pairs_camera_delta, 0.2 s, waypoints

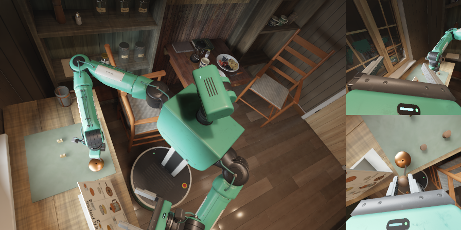R -409 211 1051, -25 52 82, -10 -86 51, 28. L -133 293 622, -93 -37 5, 24 -48 84, 110. Base. Camera 1311, 24 -51 -83

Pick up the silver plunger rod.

R: position x=-7 y=+2 z=+1 rotation rx=-1.8 ry=-0.8 rz=-0.1 grip=-3 | L: position x=+0 y=+0 z=+0 rotation rx=+0.0 ry=-0.1 rz=+0.0 | base forward=+0 left=+0 turn_left=+0.0
